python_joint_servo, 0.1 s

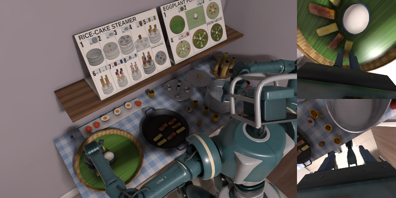R joints 117 47 -96 125 114 -92 -100, 335 -154 187, 0 0 -100, -4 -100 0, 76. L joints 81 109 -90 96 -88 82 -58, 254 617 40, 0 1 -100, -70 -71 0, 18. Torso joints 263. Base. Camera -276 567 1090, 63 -24 -74, -36 -93 0
right.servo_j([2.047, 0.818, -1.668, 2.180, 1.983, -1.599, -1.749])
right.gripper.move(0.076)
left.servo_j([1.412, 1.901, -1.563, 1.674, -1.540, 1.422, -1.009])
left.gripper.move(0.018)
torso.move(0.263)
base.move(0.000, 0.000, 0.000)

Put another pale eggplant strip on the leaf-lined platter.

left.servo_j([1.402, 1.901, -1.585, 1.675, -1.540, 1.391, -1.008])
left.gripper.move(0.015)
